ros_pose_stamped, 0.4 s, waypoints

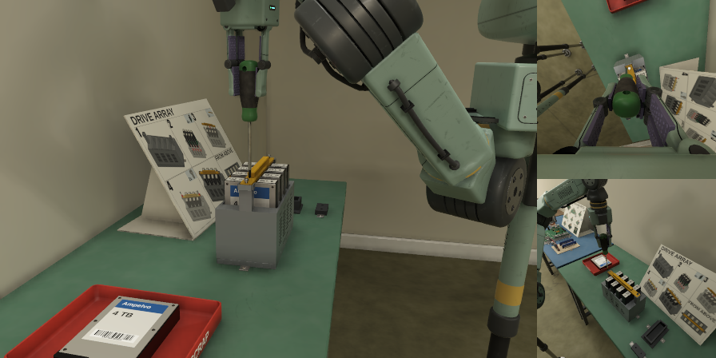R 588 -55 340, 1 -2 -100, 95 -32 2, 31. Base. Camera 406 682 385, 19 -95 -27, -98 -20 1
pose: {position: {x: 0.5877, y: -0.0550, z: 0.3401}, orientation: {x: 0.814, y: 0.581, z: -0.003, w: 0.012}}
gripper: {position: 0.0306}
base: {forward: 0.0000, left: 0.0000, turn_left: 0.000}

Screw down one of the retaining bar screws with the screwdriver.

pose: {position: {x: 0.5952, y: -0.0613, z: 0.3403}, orientation: {x: 0.740, y: 0.673, z: -0.006, w: 0.015}}
gripper: {position: 0.0010}
